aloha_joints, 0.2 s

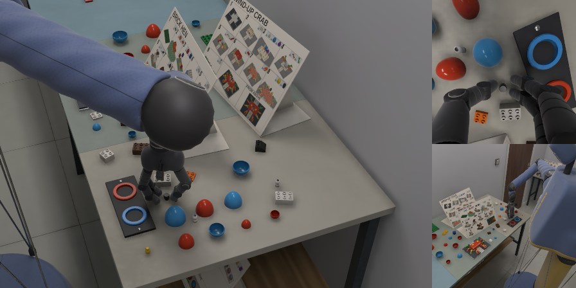R joints 85 83 -124 129 -59 -24 1, 389 -495 826, 0 -1 -100, -62 78 0, 23, tips 0 -24 176, 15 22 178, -15 22 178. Torso joints 821. Base. Camera -354 -1361 1999, 55 51 -66, 68 -73 1
[1.484, 1.454, -2.156, 2.256, -1.031, -0.424, 0.018, 0.15, 0.000, -0.024, 0.176, 0.015, 0.022, 0.178, -0.015, 0.022, 0.178, 0.821, 0.000, 0.000, 0.000]

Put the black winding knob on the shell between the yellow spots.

[1.434, 1.456, -2.108, 2.252, -1.027, -0.428, 0.011, 0.16, 0.000, -0.024, 0.177, 0.015, 0.022, 0.178, -0.015, 0.022, 0.177, 0.821, 0.000, 0.000, 0.000]
